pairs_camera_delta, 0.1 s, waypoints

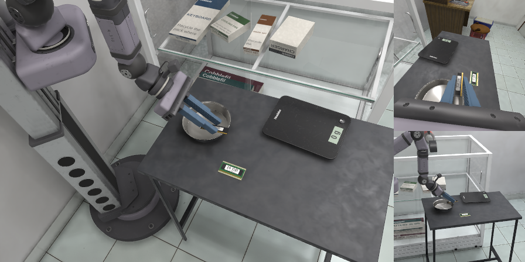R 48 -16 867, 78 55 30, -35 78 -51, 21. Camera 787, -13 -58 -80

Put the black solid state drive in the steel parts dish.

position x=-20 y=-30 z=+42 rotation rx=+0.2 ry=+0.5 rz=+0.5 grip=-3
